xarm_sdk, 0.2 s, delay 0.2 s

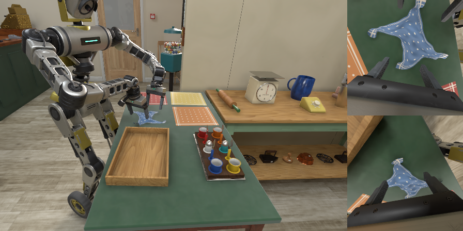R 335 59 52, 0 27 -96, -100 0 0, 95. L 345 198 52, 1 -27 -96, -100 -2 0, 83. Base. Camera 909 -700 543, -38 80 -46, 89 45 4
right.set_servo_cartesian([335.2, 59.1, 52.2, -179.8, 15.6, -89.7])
right.set_gripper_position(736)
left.set_servo_cartesian([345.4, 197.6, 52.1, -179.8, -15.7, -88.7])
left.set_gripper_position(639)
base.move(0.0, 0.0, 0.0)

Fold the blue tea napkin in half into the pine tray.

right.set_servo_cartesian([317.5, 69.3, 47.5, -179.8, 18.1, -105.9])
right.set_gripper_position(759)
left.set_servo_cartesian([359.9, 183.4, 47.7, -180.0, -17.8, -104.4])
left.set_gripper_position(622)
base.move(0.0, 0.1, 0.0)
